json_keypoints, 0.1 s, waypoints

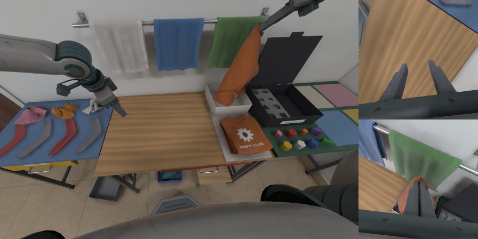R 684 -458 510, 66 20 -72, 29 -96 0, 2. L 546 181 272, 23 -6 -97, 85 50 17, 51. Base. Camera 129 -14 687, 60 -10 -79, -17 -99 0
{"right": {"points": [604.4, -482.5, 596.0, 681.0, -447.7, 509.7, 687.4, -469.0, 509.7]}, "left": {"points": [518.6, 188.6, 388.8, 576.3, 199.1, 278.3, 516.4, 163.7, 266.3]}, "base": [0.0, 0.0, 0.000]}

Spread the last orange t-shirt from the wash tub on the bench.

{"right": {"points": [605.7, -478.5, 650.8, 681.1, -445.7, 562.8, 686.8, -464.9, 562.8]}, "left": {"points": [518.0, 189.8, 388.5, 576.6, 199.7, 278.4, 516.5, 164.7, 265.9]}}
